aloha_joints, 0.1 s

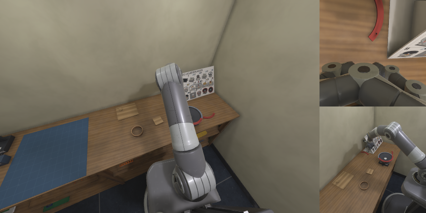R joints -8 51 -30 81 9 43 45, 759 -184 144, 24 -22 -95, 15 -95 26, 20, tips 0 -37 169, 30 -52 60, 0 6 176, -30 -54 58. Torso joints 817. Base. Camera 16 141 864, 64 -13 -75, -20 -98 0
[-0.137, 0.888, -0.517, 1.415, 0.162, 0.751, 0.787, 0.13, 0.000, -0.037, 0.169, 0.030, -0.052, 0.060, 0.000, 0.006, 0.176, -0.030, -0.054, 0.058, 0.817, 0.000, 0.000, 0.000]

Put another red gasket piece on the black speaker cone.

[-0.092, 1.018, -0.502, 1.214, 0.170, 0.788, 0.799, 0.13, 0.000, -0.037, 0.169, 0.030, -0.052, 0.058, 0.000, 0.007, 0.176, -0.030, -0.053, 0.055, 0.817, 0.000, 0.000, 0.000]
